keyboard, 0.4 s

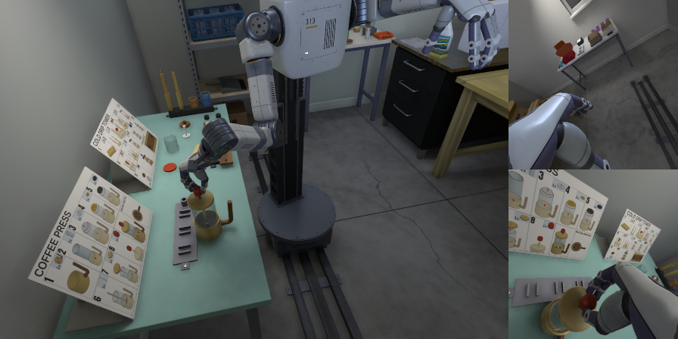R -213 579 648, 0 100 -1, -89 1 45, 19, tips 15 30 124, 24 66 125, 6 63 125, -10 43 56, -22 42 51. L 402 232 638, 0 100 0, -43 0 90, 96, tips 15 12 123, 21 -106 124, 4 -106 125, -13 -107 122, -28 -104 102. Base. Camera 776, -5 63 78, 100 8 0

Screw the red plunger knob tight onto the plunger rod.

R> e44 x15
